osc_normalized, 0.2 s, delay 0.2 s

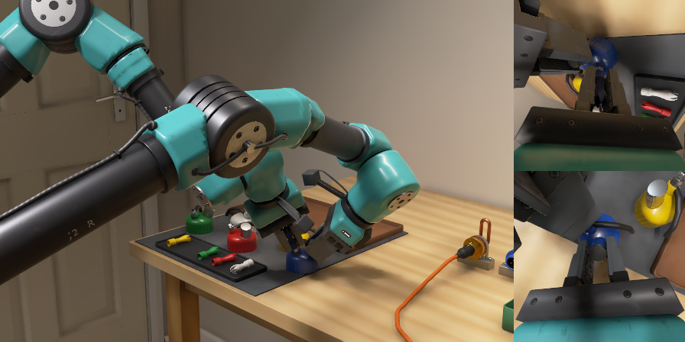R 740 -57 899, -33 60 -73, 71 66 22, 21. L 693 -37 921, 47 9 -88, -85 31 -43, 14. Camera -9 -993 1366, 53 81 -26, 83 -55 -1

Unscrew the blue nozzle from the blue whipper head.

[0.000, 0.000, 0.000, 0.000, 0.000, 0.000, 1.00, -0.002, 0.001, 0.000, 0.010, 0.004, -0.020, 0.38]
